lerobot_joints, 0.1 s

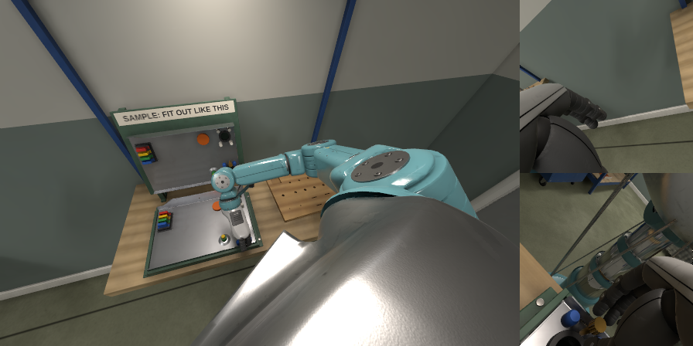R joints 44 48 -68 101 92 -87 -106, 289 -214 57, 2 3 -100, -88 48 -1, 24, tips 14 28 124, 23 66 126, 6 66 126. L joints 11 65 -5 144 49 -88 49, 362 302 255, 0 0 -100, -100 0 0, 96, tips 15 12 123, 21 -106 124, 4 -106 125. Torso joints 436. Base. Head -50 46. Camera 84 -61 634, 45 -53 -72, -76 -65 0
{"right_j1.pos": 43.6, "right_j2.pos": 48.2, "right_j3.pos": -67.9, "right_j4.pos": 101.3, "right_j5.pos": 92.5, "right_j6.pos": -87.4, "right_j7.pos": -106.2, "right_grip.pos": 25, "right_thumb_x.pos": 14.4, "right_thumb_y.pos": 27.6, "right_thumb_z.pos": 123.9, "right_index_x.pos": 23.4, "right_index_y.pos": 66.3, "right_index_z.pos": 125.7, "right_middle_x.pos": 6.0, "right_middle_y.pos": 66.0, "right_middle_z.pos": 125.6, "left_j1.pos": 10.7, "left_j2.pos": 65.2, "left_j3.pos": -5.1, "left_j4.pos": 143.9, "left_j5.pos": 48.6, "left_j6.pos": -88.3, "left_j7.pos": 49.1, "left_grip.pos": 100, "left_thumb_x.pos": 15.2, "left_thumb_y.pos": 12.0, "left_thumb_z.pos": 123.1, "left_index_x.pos": 21.2, "left_index_y.pos": -105.7, "left_index_z.pos": 124.2, "left_middle_x.pos": 4.1, "left_middle_y.pos": -106.2, "left_middle_z.pos": 125.3, "t1.pos": 435.8, "forward.pos": 0.0, "left.pos": 0.0, "turn_left.pos": 0.0, "pan.pos": -49.8, "tilt.pos": 46.0}

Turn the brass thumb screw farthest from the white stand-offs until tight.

{"right_j1.pos": 43.6, "right_j2.pos": 48.2, "right_j3.pos": -67.9, "right_j4.pos": 101.2, "right_j5.pos": 92.5, "right_j6.pos": -87.4, "right_j7.pos": -106.2, "right_grip.pos": 22, "right_thumb_x.pos": 14.9, "right_thumb_y.pos": 29.5, "right_thumb_z.pos": 124.5, "right_index_x.pos": 23.4, "right_index_y.pos": 63.2, "right_index_z.pos": 125.7, "right_middle_x.pos": 6.0, "right_middle_y.pos": 62.9, "right_middle_z.pos": 125.7, "left_j1.pos": 10.7, "left_j2.pos": 65.2, "left_j3.pos": -5.1, "left_j4.pos": 143.9, "left_j5.pos": 48.6, "left_j6.pos": -88.3, "left_j7.pos": 49.1, "left_grip.pos": 100, "left_thumb_x.pos": 15.1, "left_thumb_y.pos": 12.0, "left_thumb_z.pos": 123.1, "left_index_x.pos": 21.2, "left_index_y.pos": -105.7, "left_index_z.pos": 124.2, "left_middle_x.pos": 4.1, "left_middle_y.pos": -106.2, "left_middle_z.pos": 125.3, "t1.pos": 435.8, "forward.pos": 0.2, "left.pos": 0.0, "turn_left.pos": 0.0, "pan.pos": -49.8, "tilt.pos": 46.0}
